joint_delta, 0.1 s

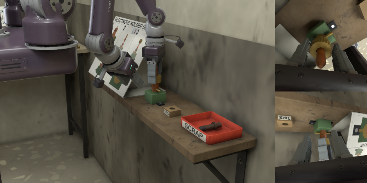R joints -18 -2 82 108 -8 -54 -2, 347 -67 110, 63 33 -70, -47 88 0, 45. L joints -25 48 18 82 0 31 158, 468 -3 90, 0 0 -100, -74 -67 0, 52. Torso joints 847. Base. Camera -130 -1035 438, 43 84 -32, 89 -45 0

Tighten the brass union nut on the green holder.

L500512476516499497498500 B500500500
